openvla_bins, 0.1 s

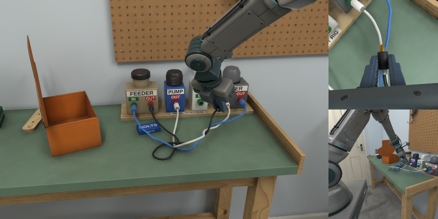R 169 -10 880, 35 57 74, 76 29 -58, 16. Camera 1333, -1 -89 -46

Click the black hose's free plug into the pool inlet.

125 127 136 128 117 121 0
